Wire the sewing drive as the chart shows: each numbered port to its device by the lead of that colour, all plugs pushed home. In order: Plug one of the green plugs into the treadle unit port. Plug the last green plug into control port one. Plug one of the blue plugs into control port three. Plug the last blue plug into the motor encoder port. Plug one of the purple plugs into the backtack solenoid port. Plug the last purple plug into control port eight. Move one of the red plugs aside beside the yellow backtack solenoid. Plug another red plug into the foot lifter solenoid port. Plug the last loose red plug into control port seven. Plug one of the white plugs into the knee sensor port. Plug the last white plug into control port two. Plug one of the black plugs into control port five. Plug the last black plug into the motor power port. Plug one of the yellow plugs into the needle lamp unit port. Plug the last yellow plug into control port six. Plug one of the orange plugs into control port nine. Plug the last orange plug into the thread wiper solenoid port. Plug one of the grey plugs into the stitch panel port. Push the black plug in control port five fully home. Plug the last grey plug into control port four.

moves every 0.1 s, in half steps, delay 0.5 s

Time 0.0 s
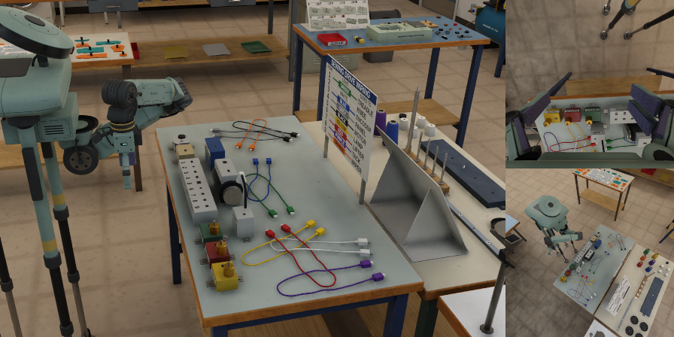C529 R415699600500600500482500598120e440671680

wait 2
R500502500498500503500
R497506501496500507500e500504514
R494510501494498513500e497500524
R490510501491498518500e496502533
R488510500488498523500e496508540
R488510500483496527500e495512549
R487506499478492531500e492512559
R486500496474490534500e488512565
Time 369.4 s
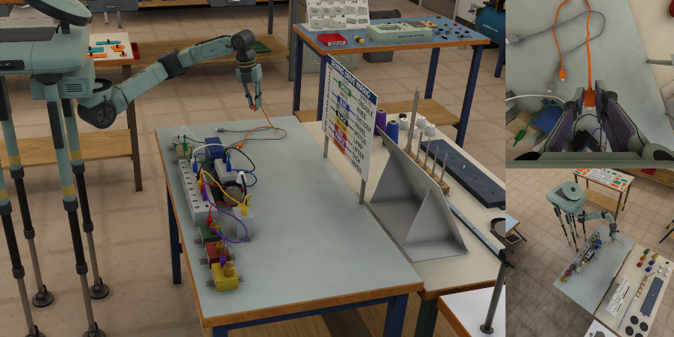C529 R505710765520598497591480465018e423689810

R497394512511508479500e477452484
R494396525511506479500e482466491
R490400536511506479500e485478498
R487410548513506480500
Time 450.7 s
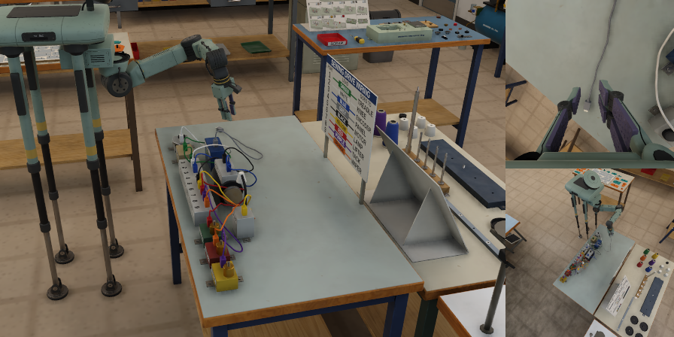C529 R480735791516598514439521424031e440690866

R496514507
hold
hold
hold
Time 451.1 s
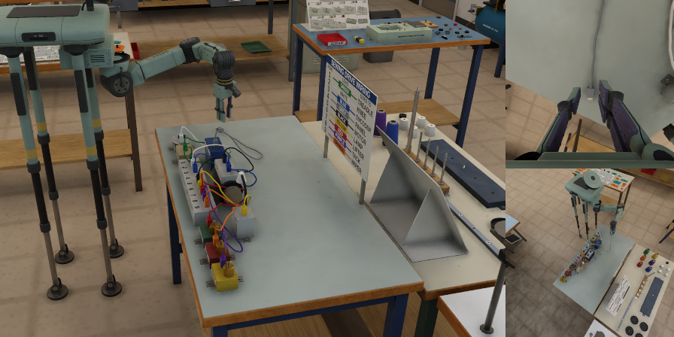C529 R475742802497600509426504432031e437697876

hold
hold
hold
R499498497
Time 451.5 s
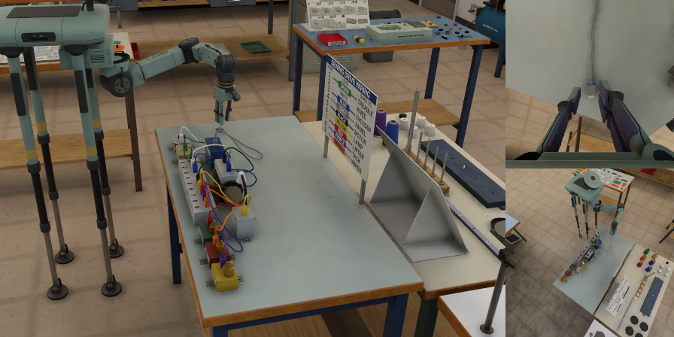C529 R474746805492599508424500435031e436697878

hold
R500500500
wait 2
R493524503502498501500
R487548506
R491550506
R497538505e500512504
R498524499e500506504
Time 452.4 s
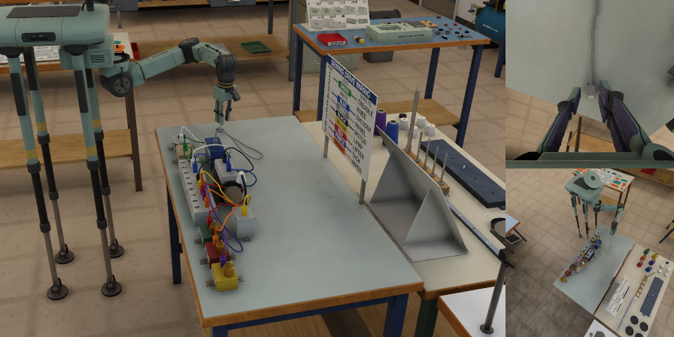C529 R474746804493599508424500435031e436697878

R498514499
R500506500
hold
R500500500500500500481
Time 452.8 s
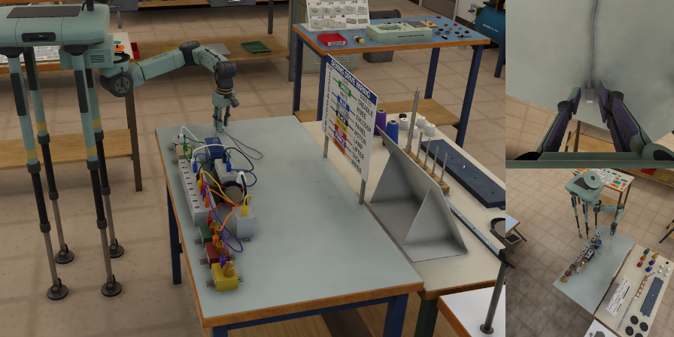C529 R472753805492599509425500434031e436701880

hold
hold
hold
hold
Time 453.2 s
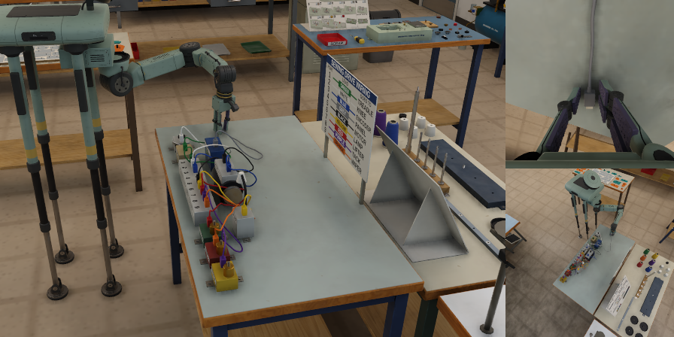C529 R472757805492599509425500434031e436702880

hold
hold
R500500500500500500490
R500496500
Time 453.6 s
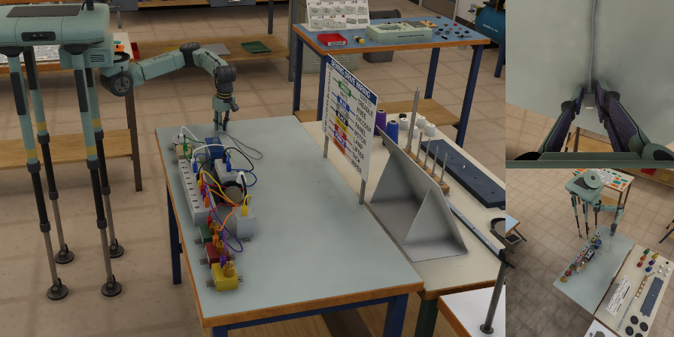C529 R472757805492599509425500434019e436703880

R500480500
R500462500
R500450500
R500444500e495466492
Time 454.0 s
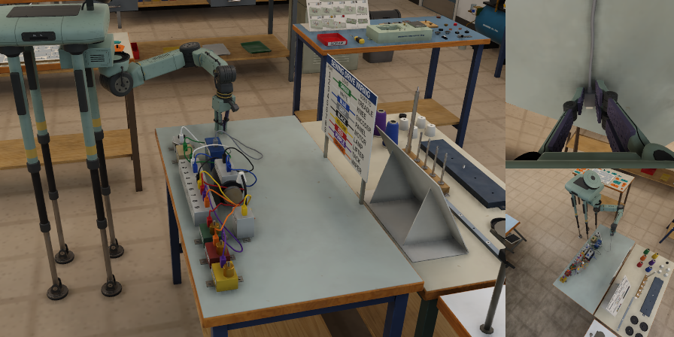C529 R472757805492599509425500434018e436703880

R500444500
R500446500
R500468500
R500490500
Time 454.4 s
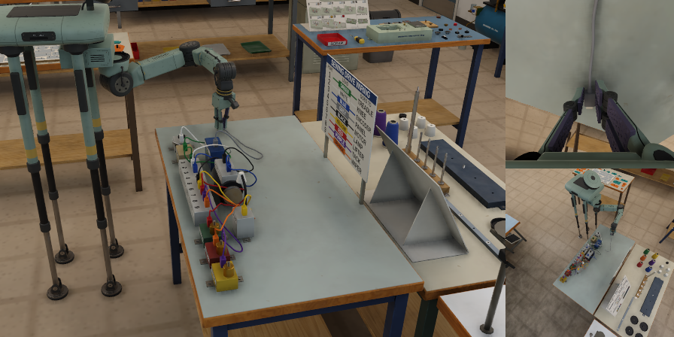C529 R472753805492599509425500434018e436701880

hold
hold
R509484466503492488500
R522466431506484475500e518458445
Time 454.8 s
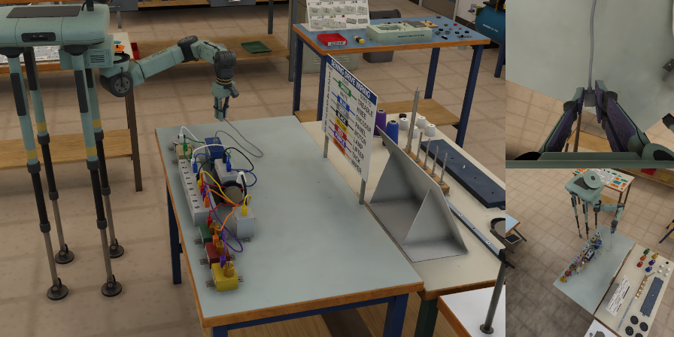C529 R472741805492599509425500434018e435695879

R525458414507482469500e519446427
R523458413506480468500e516450425
R524460416504480467500e511454425
R523460418501482468500e507458424
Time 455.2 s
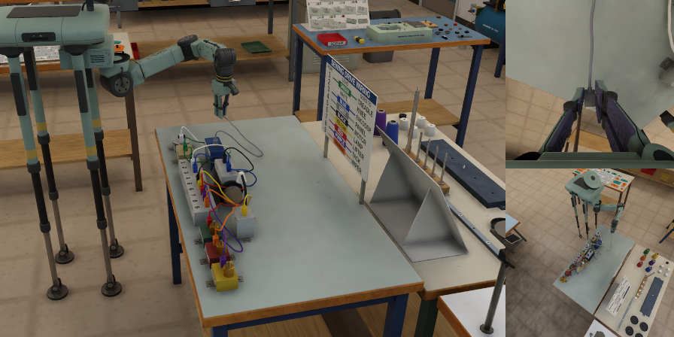C529 R472739805493599509425501434018e435694878

R522458415501482468500e504460422
R520460418499482467500e502466421
R519458416499482467500e506484419
R517458416498484466500e509498416
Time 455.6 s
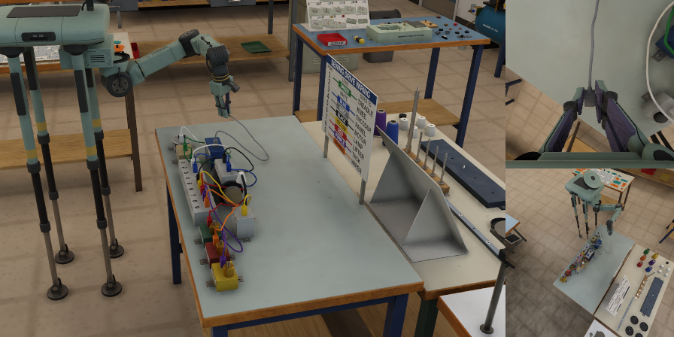C529 R477730787513598515438519424018e439685864

R514462417497484467500e501492418
R509462416495484466500
R503466415495484466500
R496474415493486465500
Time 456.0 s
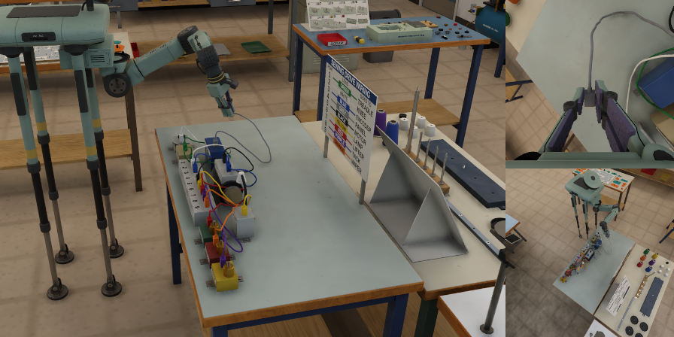C529 R482721769534592519455533417018e440676847

R489488415493486465500
R481496417493488465500e480496419
R474500420491488466500e478500422
R467500421489488465500e476506421
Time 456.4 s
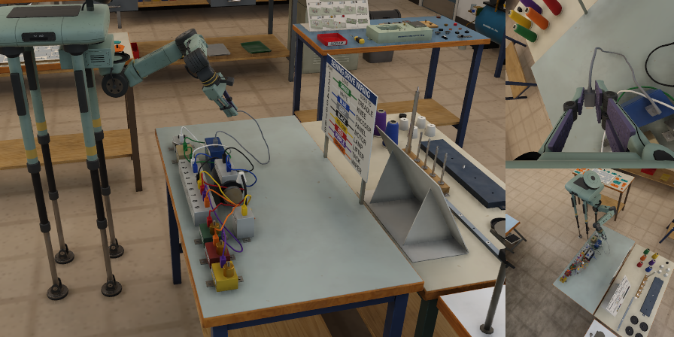C529 R484713750552583522475539411018e440674828

R463504423491490466500e473512422
R461508426491492466500e470516423
R457512429488492467500
R455514428488494467500
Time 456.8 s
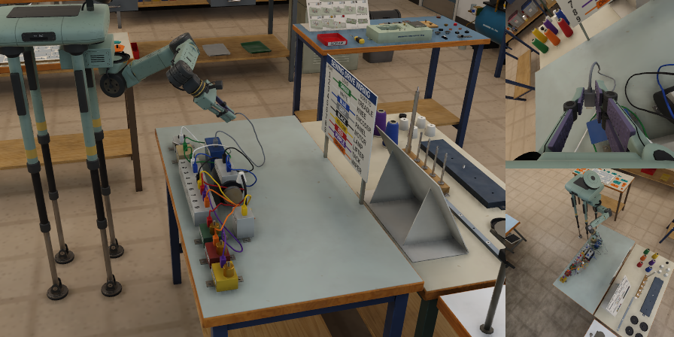C529 R481710732569568524494538408018e436673810

R455514428488494467500
R453516431486494465500e450524424
R451516427486496465500e443528422
R453516431487498468500e446538429
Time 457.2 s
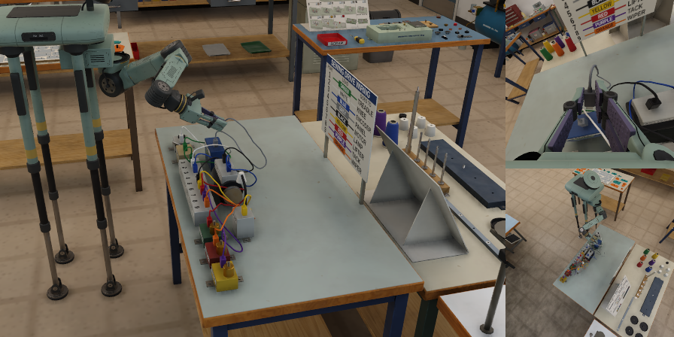C529 R472711716582551525511529405018e430675792

R456530435486500470500
R460546440487502471500
R473572460491502480500
R489588484496500491500
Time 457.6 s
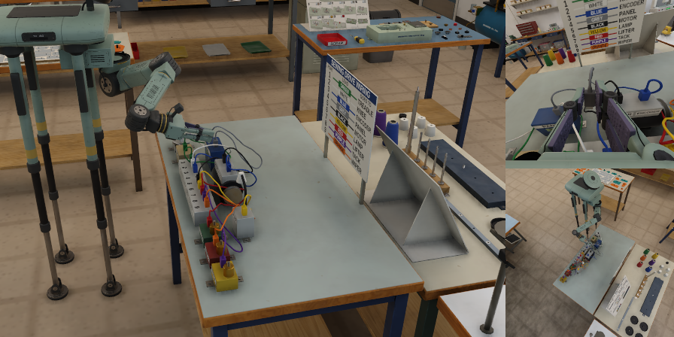C529 R462715700592531526522515404018e420682775

R499574497
R500540500
R500516500
hold
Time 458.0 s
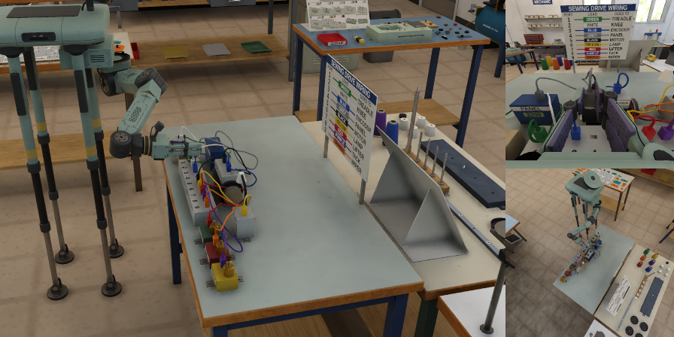C529 R453722687596514524524501403018e409692761

hold
hold
hold
hold
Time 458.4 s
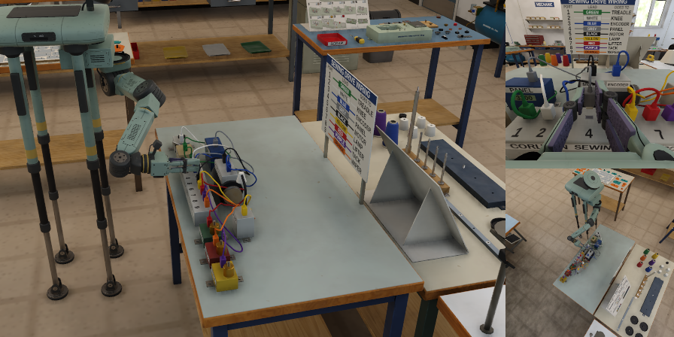C529 R452735686596512524524499403018e407703757

hold
hold
R496502500
R491506499498502499500
